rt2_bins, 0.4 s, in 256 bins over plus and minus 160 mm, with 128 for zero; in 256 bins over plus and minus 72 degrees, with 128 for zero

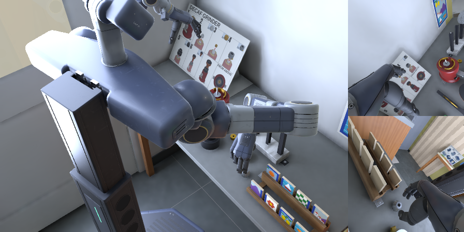R 321 -247 819, 0 0 -100, -97 -25 0, 38, tips 15 20 124, 23 74 125, 7 74 125, -10 40 66, -22 39 60. L 516 189 1094, 0 0 -100, -83 56 0, 96, tips 15 12 123, 21 -106 124, 4 -106 125, -13 -107 122, -28 -104 102. Base. Camera -432 -672 1981, 48 50 -72, 65 -75 -8

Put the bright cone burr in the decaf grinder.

0 128 127 112 128 128 128 153 128 128 128 128 128 128 128 128 128 128 128 128 128 128 128 128 128 128 128 128 128 0 128 128 128 128 128 128 128 128 128 128 128 128 128 128 128 128 128 128
